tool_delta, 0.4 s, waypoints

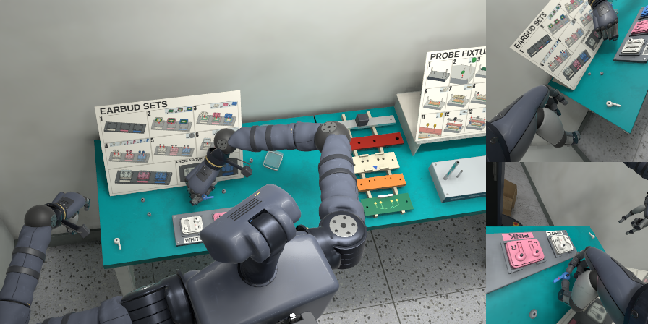R -2 1629 835, -1 100 2, -68 0 -74, 5, tips 18 31 106, 18 59 108, 7 43 70, -10 40 63, -21 40 57. L -339 1532 706, 1 100 0, -33 1 -94, 40, tips 15 -9 124, 15 -85 125, 6 -43 74, -10 -40 66, -21 -39 60. Base. Camera 1659, 6 86 51, 100 -7 0

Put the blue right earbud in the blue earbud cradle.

R556492482501493548498t500501500i501498499m500500501r500500500l500500500 L501500499500500500501t500500500i500501500m500500500r500500500l500500500
